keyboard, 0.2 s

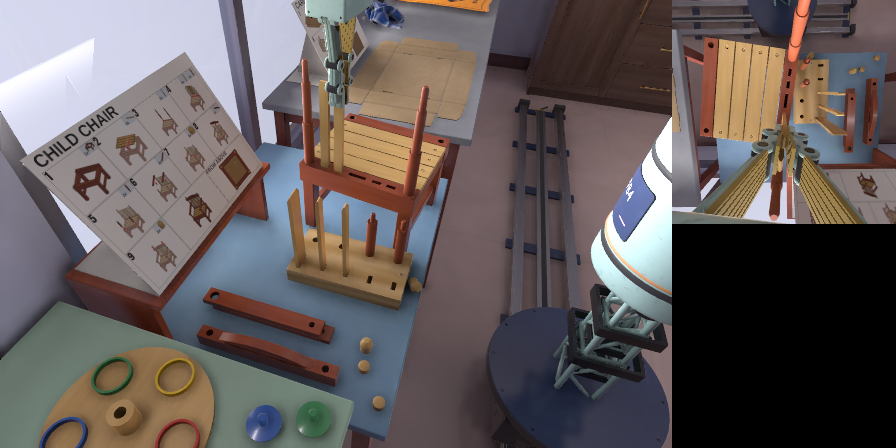R 8 411 812, 0 100 0, -46 0 -89, 7. Base. Camera 819, 0 70 72, 100 0 0

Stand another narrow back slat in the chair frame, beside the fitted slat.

> z10
